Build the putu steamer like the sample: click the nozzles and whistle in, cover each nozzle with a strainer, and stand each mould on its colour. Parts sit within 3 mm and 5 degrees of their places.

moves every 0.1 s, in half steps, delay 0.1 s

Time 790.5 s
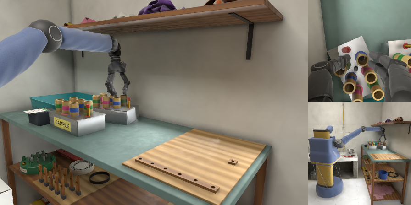C511 R451549567513597481428496431050t500463676i515536678m485536678e399481456

R595508489521478519500
R596514490521478522500
R592514489521480522500
R591518487518480522500e615586483
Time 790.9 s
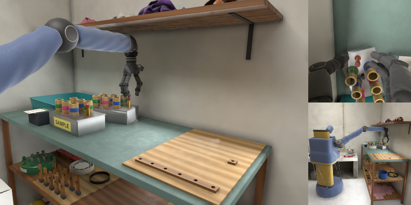C511 R471552566501600496440497420059t500458676i515540678m485540678e417483449

R584514489517482520500e606604492
R565512490512486516500e581598500
R541506491510492510500e551578506
R516498493504496504500e524552505
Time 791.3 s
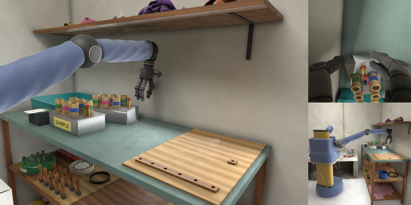C511 R488556565486599506451499413059t500458676i515540678m485540678e438497445

R502496493e508534509
Re501528513
hold
hold
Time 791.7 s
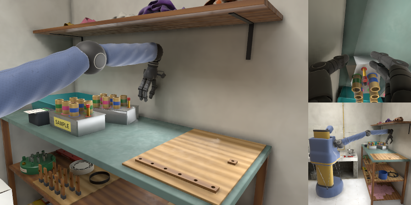C511 R491556564484598508453499412059t500458676i515540678m485540678e440501445

hold
hold
R493496493
R493496493
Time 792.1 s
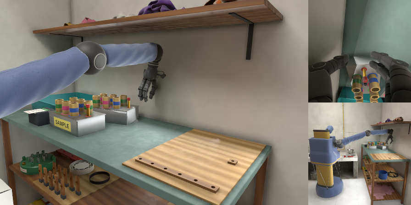C511 R491556564484598508453499412059t500458676i515540678m485540678e440501445

hold
hold
hold
hold
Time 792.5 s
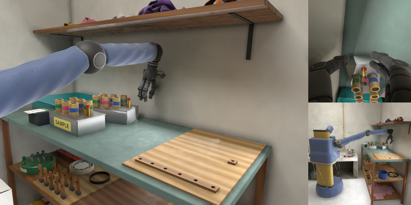C511 R491556564484598508453499412059t500458676i515540678m485540678e440500445

hold
hold
hold
hold
